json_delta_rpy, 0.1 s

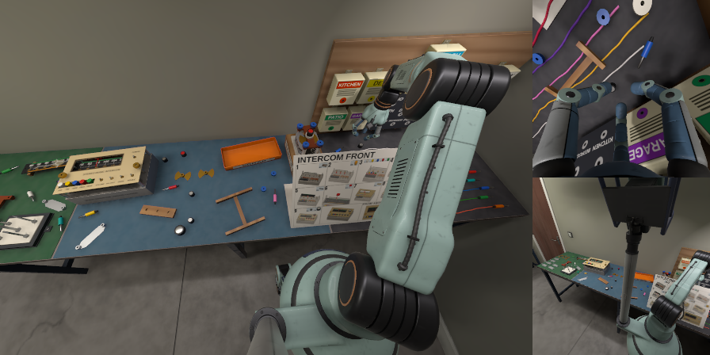R 565 -279 116, -1 1 -100, 94 35 -1, 32, tips 0 -24 146, 21 12 146, -21 12 147. Base. Head -5 60. Camera 35 204 713, 50 -4 -87, -9 -100 0

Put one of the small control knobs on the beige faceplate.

{"arm": {"position": {"x": 0.1, "y": -8.9, "z": -13.1}, "rotation": {"roll": 0.0, "pitch": -0.1, "yaw": 0.7}}}
